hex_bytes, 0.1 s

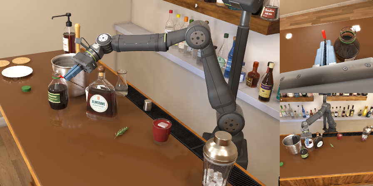R -275 587 1310, -65 49 -58, -66 0 75, 4. Camera 747, 2 44 90, 100 -4 0

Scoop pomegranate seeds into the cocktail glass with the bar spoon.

81A7FC8327F778A809FFF
